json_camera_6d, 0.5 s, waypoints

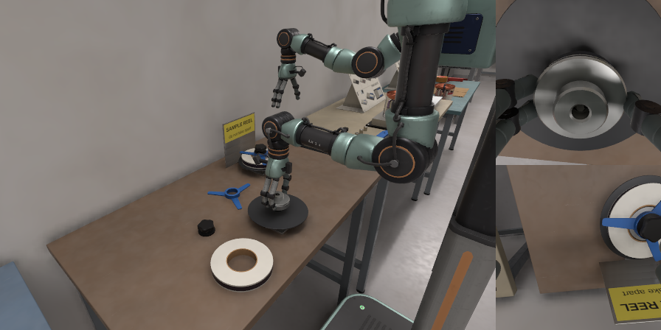R 163 -269 1177, 4 89 46, -70 35 -62, 126, tips 0 -75 146, 12 74 147, -12 74 147. L 91 103 877, 3 89 46, 59 -39 71, 66, tips 0 44 145, 12 -39 146, -12 -39 146. Base. Camera 1424, -3 -89 -46
{"right": {"position": [0.163, -0.269, 1.177], "rotation": [0.715, 0.298, -0.633, -0.699, 0.352, -0.623], "gripper": 0.126, "thumb": [0.000, -0.075, 0.146], "index": [0.012, 0.074, 0.147], "middle": [-0.012, 0.074, 0.147]}, "left": {"position": [0.091, 0.103, 0.877], "rotation": [-0.806, -0.250, 0.537, 0.592, -0.388, 0.707], "gripper": 0.066, "thumb": [0.000, 0.044, 0.145], "index": [0.012, -0.039, 0.146], "middle": [-0.012, -0.039, 0.146]}, "base": [0.000, 0.000, 0.000]}

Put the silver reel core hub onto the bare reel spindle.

{"right": {"position": [0.163, -0.269, 1.177], "rotation": [0.715, 0.299, -0.633, -0.699, 0.351, -0.623], "gripper": 0.126, "thumb": [0.000, -0.075, 0.146], "index": [0.012, 0.074, 0.147], "middle": [-0.012, 0.074, 0.147]}, "left": {"position": [0.092, 0.114, 0.883], "rotation": [-0.806, -0.250, 0.537, 0.592, -0.388, 0.707], "gripper": 0.051, "thumb": [0.000, 0.023, 0.142], "index": [0.012, -0.022, 0.144], "middle": [-0.012, -0.021, 0.143]}, "base": [0.000, 0.000, 0.000]}
